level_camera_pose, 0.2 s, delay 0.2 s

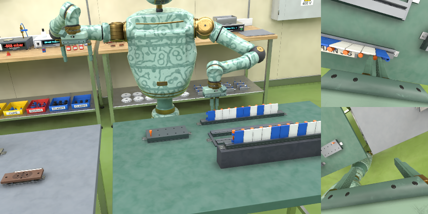R -405 351 1390, 0 100 0, -100 0 6, 110. L 242 667 1436, 0 100 -4, -99 0 -14, 11. Camera 1590, -2 41 91, 100 6 0
R399588597500600500400500506110 L561667609500600496401500486011

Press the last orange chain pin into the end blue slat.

R399588598500600500400500506110 L560667609500600496401499486022
